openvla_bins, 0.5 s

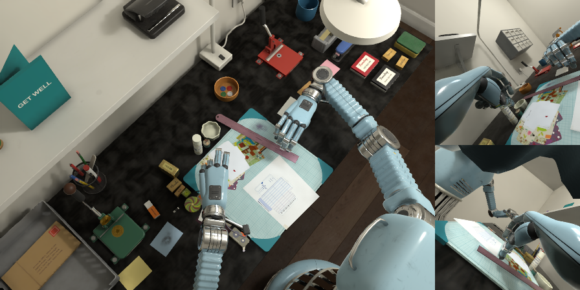R 237 -5 1243, -30 75 58, -44 43 -79, 40, tips 16 58 128, 24 115 127, 6 114 127, -11 115 122, -28 118 107. L 11 68 1149, 2 -12 99, -2 99 12, 15, tips 16 -73 126, 26 -105 127, 7 -105 127, -10 -63 72, -21 -61 63. Camera 1958, -1 -40 -92

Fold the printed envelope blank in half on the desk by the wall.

129 120 112 128 128 128 81 128 131 128 128 128 128 128 128 128 128 128 128 128 128 128 128 128 128 128 128 128 36 128 128 128 128 128 128 128 128 128 128 128 128 128 128 128
